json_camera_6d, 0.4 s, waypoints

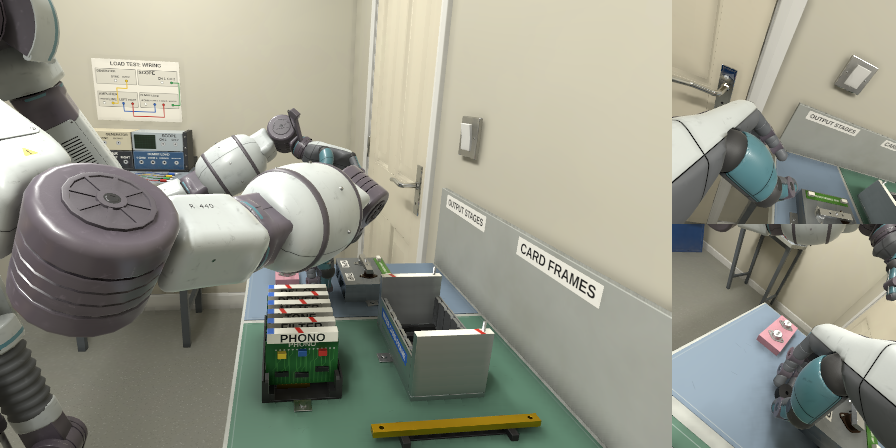R -31 134 900, -5 96 28, -31 -28 91, 17, tips 22 38 153, 33 73 154, 9 78 154. L 33 -96 1098, 29 78 -56, -92 7 -39, 15, tips 21 -33 153, 23 -83 155, 8 -54 93. Base. Camera 407, 4 -96 -28
{"right": {"position": [-0.031, 0.134, 0.900], "rotation": [-0.950, 0.044, -0.310, -0.309, -0.283, 0.908], "gripper": 0.017, "thumb": [0.022, 0.038, 0.153], "index": [0.033, 0.073, 0.154], "middle": [0.009, 0.078, 0.154]}, "left": {"position": [0.033, -0.096, 1.098], "rotation": [0.262, -0.627, -0.734, -0.920, 0.067, -0.386], "gripper": 0.015, "thumb": [0.021, -0.033, 0.153], "index": [0.023, -0.083, 0.155], "middle": [0.008, -0.054, 0.093]}, "base": [0.000, 0.000, 0.000]}

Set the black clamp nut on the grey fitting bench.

{"right": {"position": [-0.031, 0.134, 0.900], "rotation": [-0.950, 0.043, -0.310, -0.309, -0.284, 0.908], "gripper": 0.019, "thumb": [0.022, 0.037, 0.153], "index": [0.033, 0.074, 0.154], "middle": [0.009, 0.079, 0.154]}, "left": {"position": [0.033, -0.096, 1.098], "rotation": [0.262, -0.627, -0.734, -0.920, 0.067, -0.386], "gripper": 0.015, "thumb": [0.021, -0.033, 0.153], "index": [0.023, -0.083, 0.155], "middle": [0.008, -0.055, 0.093]}, "base": [0.000, 0.000, 0.000]}
